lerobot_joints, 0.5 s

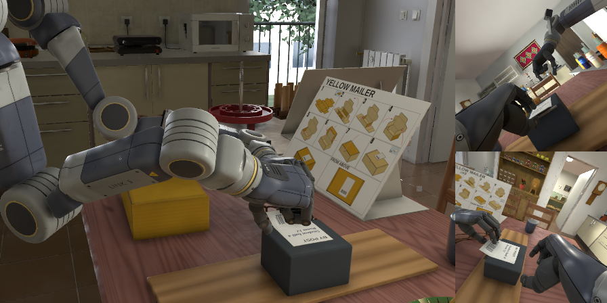R joints 4 19 28 97 37 -81 -30, 531 -261 904, 20 37 -91, 96 10 25, 26, tips 15 18 124, 15 75 125, 6 43 74, -10 40 66, -21 39 60. L joints -24 41 35 37 67 -73 -105, 576 -114 854, 17 -72 -67, -15 65 -74, 15, tips 15 -31 124, 21 -61 125, 4 -62 125, -12 -60 122, -28 -62 109. Torso joints 592. Base. Camera 358 -915 1219, 12 95 -30, 99 -12 1
{"right_j1.pos": 4.3, "right_j2.pos": 19.0, "right_j3.pos": 27.8, "right_j4.pos": 96.5, "right_j5.pos": 36.5, "right_j6.pos": -81.2, "right_j7.pos": -29.8, "right_grip.pos": 27, "right_thumb_x.pos": 14.9, "right_thumb_y.pos": 18.5, "right_thumb_z.pos": 124.5, "right_index_x.pos": 15.2, "right_index_y.pos": 74.8, "right_index_z.pos": 125.4, "right_middle_x.pos": 6.3, "right_middle_y.pos": 43.4, "right_middle_z.pos": 74.1, "right_ring_x.pos": -9.9, "right_ring_y.pos": 40.1, "right_ring_z.pos": 66.2, "right_little_x.pos": -21.2, "right_little_y.pos": 39.2, "right_little_z.pos": 59.6, "left_j1.pos": -24.4, "left_j2.pos": 41.1, "left_j3.pos": 35.0, "left_j4.pos": 37.0, "left_j5.pos": 66.6, "left_j6.pos": -72.9, "left_j7.pos": -105.4, "left_grip.pos": 16, "left_thumb_x.pos": 15.2, "left_thumb_y.pos": -31.4, "left_thumb_z.pos": 124.3, "left_index_x.pos": 20.9, "left_index_y.pos": -61.3, "left_index_z.pos": 125.3, "left_middle_x.pos": 4.3, "left_middle_y.pos": -61.8, "left_middle_z.pos": 125.2, "left_ring_x.pos": -12.1, "left_ring_y.pos": -59.6, "left_ring_z.pos": 121.8, "left_little_x.pos": -27.8, "left_little_y.pos": -61.8, "left_little_z.pos": 109.3, "t1.pos": 591.8, "forward.pos": 0.0, "left.pos": 0.0, "turn_left.pos": 0.0}

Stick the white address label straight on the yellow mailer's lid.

{"right_j1.pos": 4.3, "right_j2.pos": 19.1, "right_j3.pos": 27.8, "right_j4.pos": 96.5, "right_j5.pos": 36.5, "right_j6.pos": -81.2, "right_j7.pos": -29.8, "right_grip.pos": 27, "right_thumb_x.pos": 15.1, "right_thumb_y.pos": 18.9, "right_thumb_z.pos": 124.4, "right_index_x.pos": 15.1, "right_index_y.pos": 74.6, "right_index_z.pos": 125.4, "right_middle_x.pos": 6.3, "right_middle_y.pos": 43.4, "right_middle_z.pos": 73.6, "right_ring_x.pos": -9.9, "right_ring_y.pos": 40.1, "right_ring_z.pos": 66.3, "right_little_x.pos": -20.9, "right_little_y.pos": 39.3, "right_little_z.pos": 59.6, "left_j1.pos": -24.7, "left_j2.pos": 40.9, "left_j3.pos": 34.9, "left_j4.pos": 38.5, "left_j5.pos": 66.5, "left_j6.pos": -73.3, "left_j7.pos": -104.3, "left_grip.pos": 0, "left_thumb_x.pos": 15.3, "left_thumb_y.pos": -39.0, "left_thumb_z.pos": 124.3, "left_index_x.pos": 20.9, "left_index_y.pos": -52.0, "left_index_z.pos": 125.4, "left_middle_x.pos": 4.4, "left_middle_y.pos": -52.3, "left_middle_z.pos": 125.3, "left_ring_x.pos": -12.1, "left_ring_y.pos": -51.8, "left_ring_z.pos": 121.9, "left_little_x.pos": -28.0, "left_little_y.pos": -52.6, "left_little_z.pos": 109.4, "t1.pos": 591.8, "forward.pos": -0.2, "left.pos": 0.0, "turn_left.pos": 0.0}
